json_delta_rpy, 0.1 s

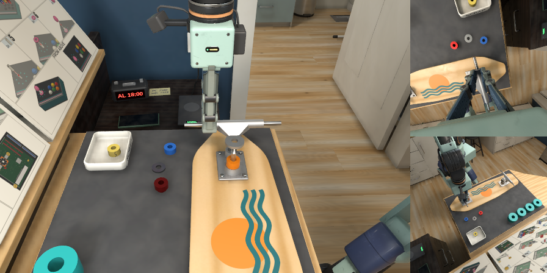R 446 -286 124, 0 0 -100, -29 -96 0, 15. Base. Camera 603 149 466, -25 -73 -64, -95 32 0

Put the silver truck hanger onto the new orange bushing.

{"arm": {"position": {"x": -0.2, "y": -0.1, "z": -2.1}, "grip": 0.00}}
